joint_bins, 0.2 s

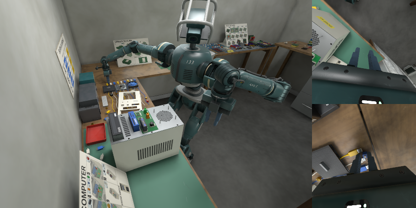R joints 89 86 -118 56 -72 67 -3, 307 -703 25, 1 2 -100, -52 -85 -2, 20. L joints 127 71 -102 99 106 -110 39, 399 391 325, 0 0 -100, -14 99 0, 27. Torso joints 340. Base. Camera 892 563 759, -56 -57 -60, -72 69 2

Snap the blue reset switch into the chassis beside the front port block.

128 128 128 128 128 128 128 15 128 128 128 128 128 128 128 62 128 128 128 128
